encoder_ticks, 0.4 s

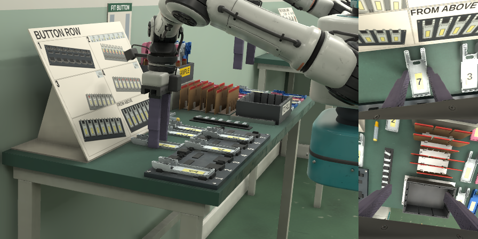R joints 118 68 -93 100 -75 111 -146, 409 -383 162, 0 0 -100, 0 -100 0, 128. L joints 113 13 -117 84 -65 73 -117, 490 51 13, 0 0 -100, 3 -100 0, 45. Torso joints 221. Base. Camera -23 1312 379, 34 -91 -22, -93 -36 6
3396,2824,990,3181,1194,3313,386,128,3329,2200,715,3002,1313,2873,719,45,221,0,0,2048

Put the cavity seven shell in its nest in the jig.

3396,2824,990,3181,1194,3313,385,128,3349,2200,731,2998,1329,2899,717,38,221,0,0,2048
